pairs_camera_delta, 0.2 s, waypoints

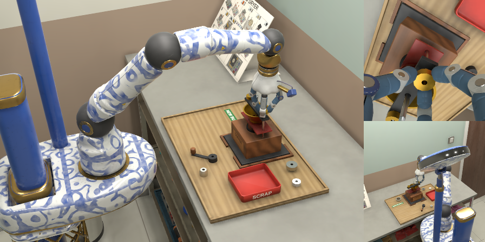R 255 -35 1639, 2 74 67, -96 20 -19, 19, tips 0 -18 147, 16 9 146, -14 9 147. Base. Camera 1115, -6 -82 -57

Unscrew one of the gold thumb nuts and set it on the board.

position x=-1 y=-6 z=-4 rotation rx=+0.0 ry=+0.0 rz=+0.0 grip=-15 thumb thumb_x=+0 thumb_y=+11 thumb_z=-5 index index_x=-14 index_y=-7 index_z=-8 middle middle_x=+14 middle_y=-9 middle_z=-8 | base forward=+0 left=+0 turn_left=+0.0
